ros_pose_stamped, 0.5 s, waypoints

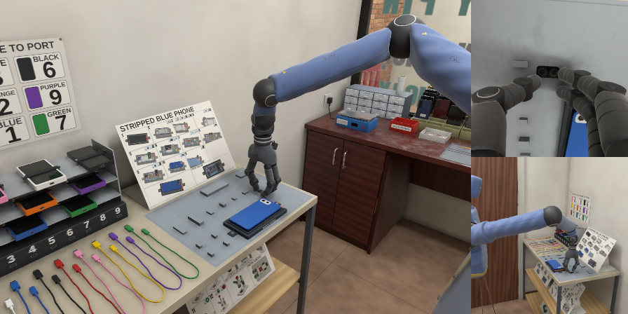R 819 -182 24, 0 0 -100, -99 -11 0, 23, tips 0 -23 177, 15 22 178, -15 22 178. Base. Camera 84 557 636, 69 -58 -42, -65 -76 -1
pose: {position: {x: 0.8191, y: -0.1817, z: 0.0242}, orientation: {x: 0.745, y: -0.667, z: 0.000, w: 0.001}}
gripper: {position: 0.0226}
thumb: {thumb_x: 0.0000, thumb_y: -0.0234, thumb_z: 0.1770}
index: {index_x: 0.0152, index_y: 0.0218, index_z: 0.1779}
middle: {middle_x: -0.0152, middle_y: 0.0217, middle_z: 0.1782}
base: {forward: 0.0000, left: 0.0000, turn_left: 0.000}

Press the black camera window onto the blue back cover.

pose: {position: {x: 0.8191, y: -0.1817, z: 0.0282}, orientation: {x: 0.745, y: -0.667, z: -0.003, w: 0.001}}
gripper: {position: 0.0231}
thumb: {thumb_x: 0.0000, thumb_y: -0.0232, thumb_z: 0.1766}
index: {index_x: 0.0152, index_y: 0.0217, index_z: 0.1784}
